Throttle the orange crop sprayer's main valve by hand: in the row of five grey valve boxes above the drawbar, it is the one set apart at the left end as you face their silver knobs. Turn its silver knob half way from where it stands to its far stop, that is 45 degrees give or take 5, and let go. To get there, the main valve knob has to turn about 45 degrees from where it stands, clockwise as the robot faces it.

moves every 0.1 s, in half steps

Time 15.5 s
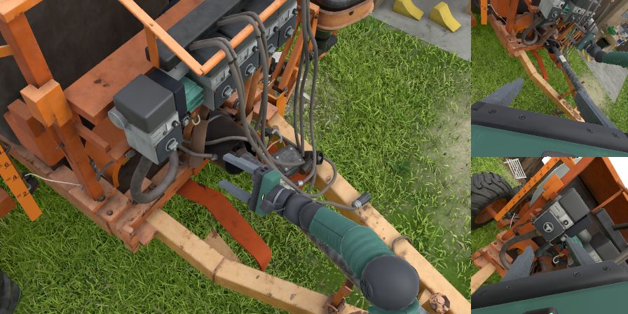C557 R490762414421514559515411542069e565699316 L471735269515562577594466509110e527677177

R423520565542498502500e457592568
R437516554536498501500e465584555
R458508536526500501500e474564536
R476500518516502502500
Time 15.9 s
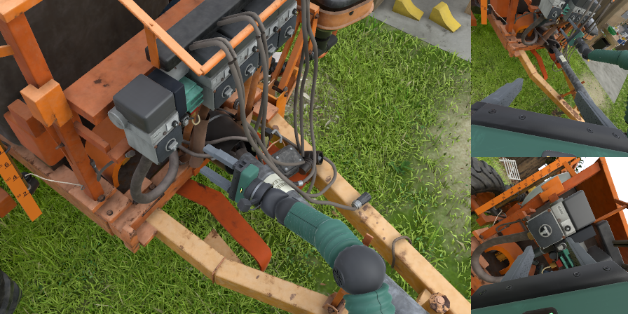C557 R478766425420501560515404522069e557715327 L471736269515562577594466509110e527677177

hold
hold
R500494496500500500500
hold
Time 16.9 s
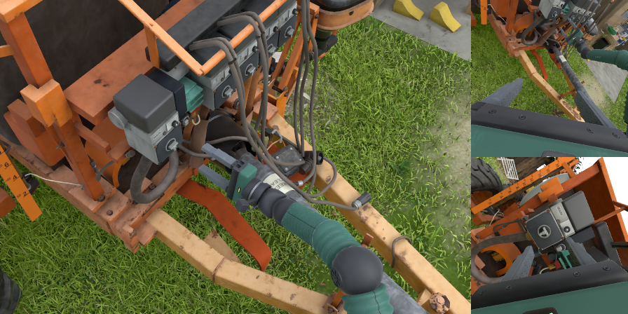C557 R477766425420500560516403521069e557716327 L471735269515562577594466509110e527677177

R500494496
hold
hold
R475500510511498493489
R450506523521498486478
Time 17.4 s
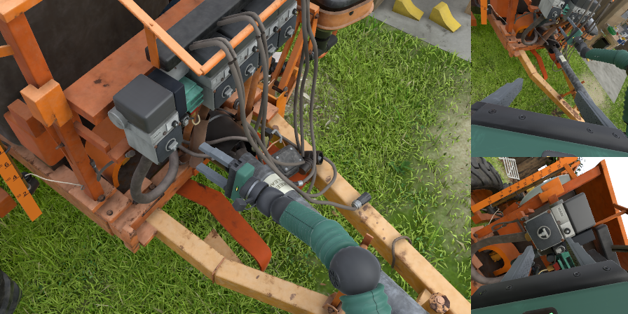C557 R474766426420500560512402516060e556717328 L471735269515562577594466509110e527677177

R430512535524498482500
R426512541524498482491
R436506534517500486500
R454502524511502493500
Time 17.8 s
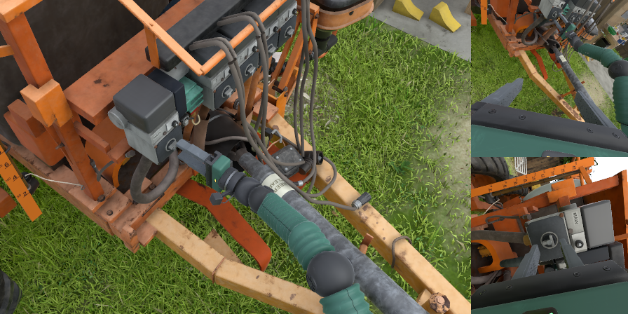C557 R460769434419500559502400502044e547731331 L471736269515562577594466509110e527677177

R472496515
R487496509
R496496502
hold
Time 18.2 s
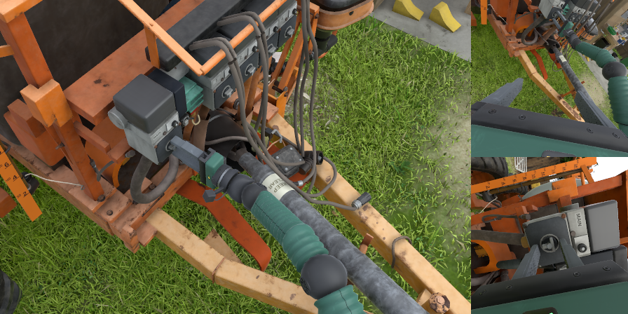C557 R457769436419500559501400501044e545737332 L471735269515562577594466509110e527677177

hold
R500494498500500498460
R500494498500500498460
R500496496500500500462
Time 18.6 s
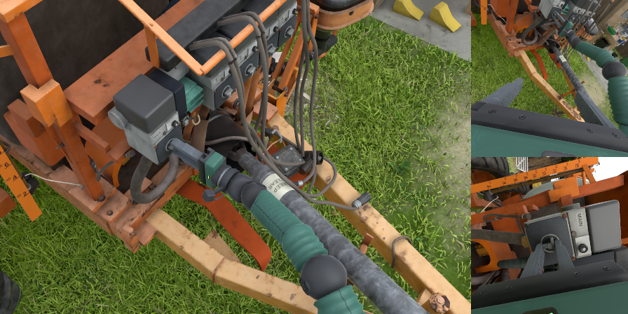C557 R457769436419501559500400502025e545737332 L471735269515562577594466509110e527677177

hold
R502492496500500504500
R500492496489500509500
R500494496478500518500
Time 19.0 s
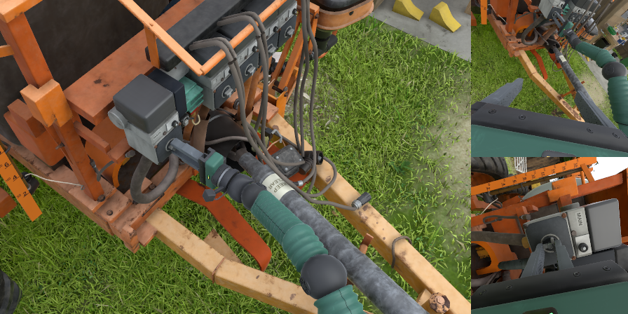C557 R457769436419500559503400505024e545737332 L471735269515562577594466509110e527677177

R501494494470500523500
R501494494467500525500
R501494494465500525500
R501494494465500527500
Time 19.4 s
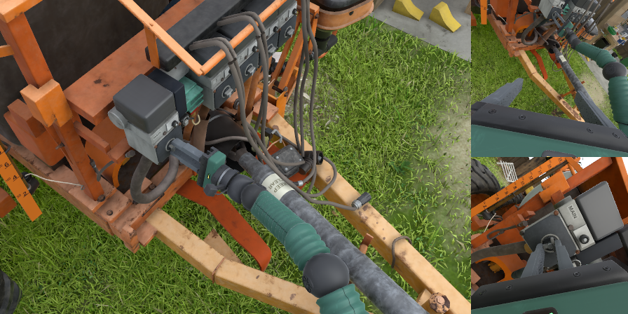C557 R457769436419500559517404524024e546738332 L471735269515562577594466509110e527677177

R501494494465500527500
R501494494465500525500
R501494494465500525500
R501494494465500525500
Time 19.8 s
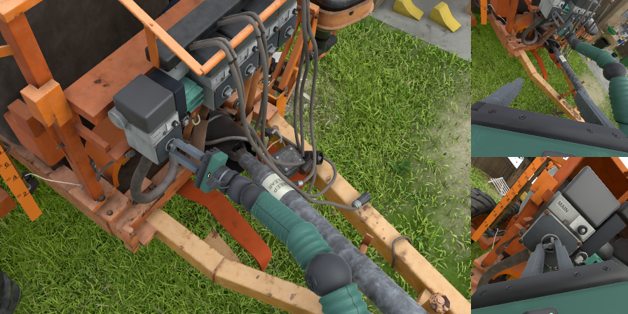C557 R457770436419500559535419547024e548738333 L471735269515562577594466509110e527677177

R501494494468500523500
R501494494472500519500
R501494494483500512500
hold
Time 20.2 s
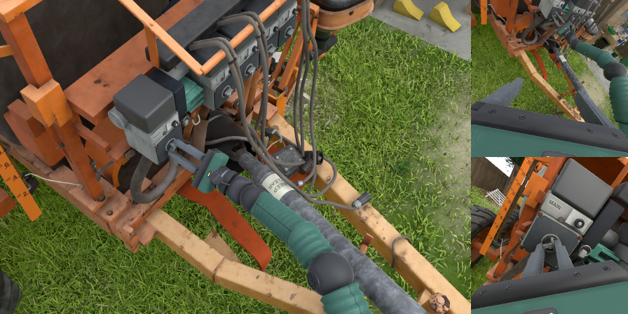C557 R457770436419500559543431558024e549738334 L471735269515562577594466509110e527677177

hold
hold
R500492496498498502517
hold
hold
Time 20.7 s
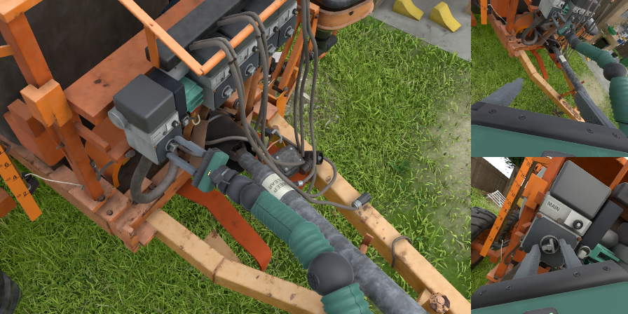C557 R457769436419500559543432559041e549738334 L471735269515562577594466509110e527677177

hold
R505498492500500500520
R518498482
R535496471500500500530
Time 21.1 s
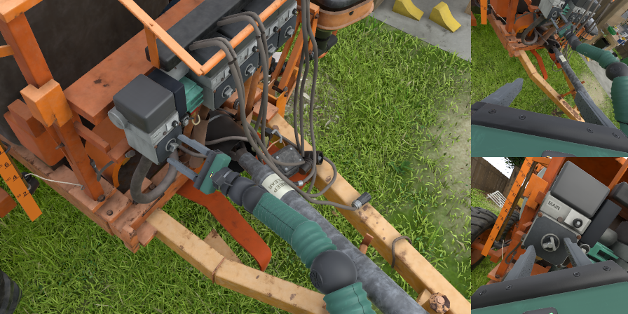C557 R459770434419500559543432559068e550736334 L471736269515562577594466509110e527677177

R557494455e531434491
R572494445500500500535
R578496441
R572498445
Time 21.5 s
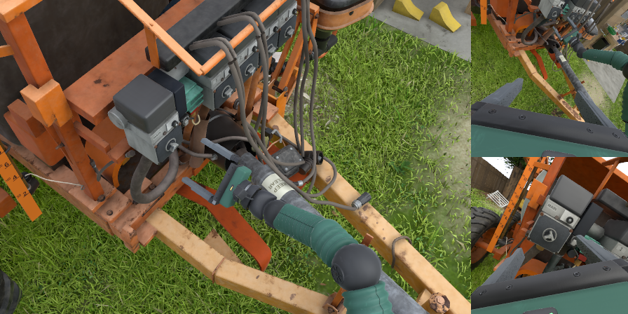C557 R473769424420500559544432559110e558721331 L471735269515562577594466509110e527677177

R557496455
R537496469
R518498484
hold
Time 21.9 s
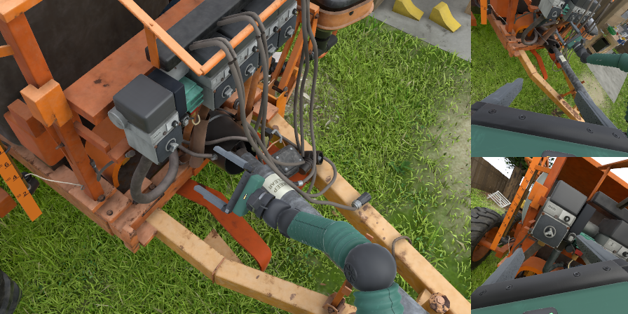C557 R480769419419500559544432559110e563715329 L471735269515562577594466509110e527677177

hold
hold
hold
hold
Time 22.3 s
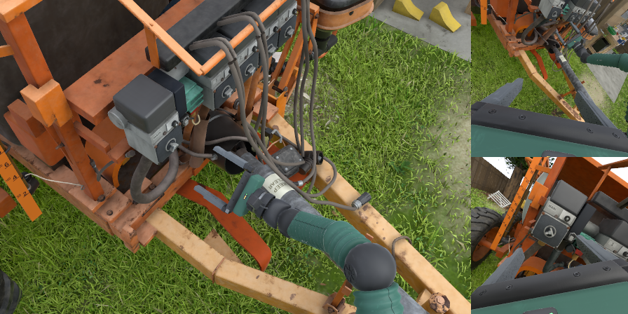C557 R480770419419500559543432559110e563715329 L471735269515562577594466509110e527677177

hold
hold
hold
hold
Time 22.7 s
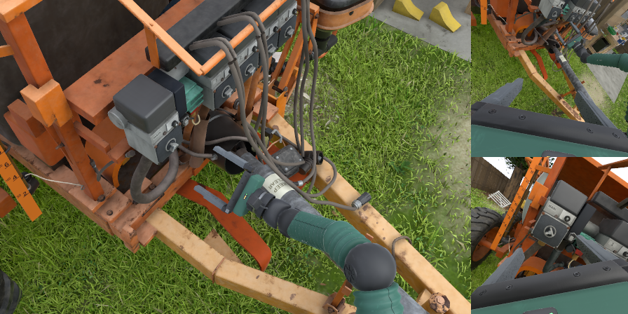C557 R480770419419500559543432559110e563715329 L471735269515562577594466509110e527677177

hold
hold
hold
hold
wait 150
done
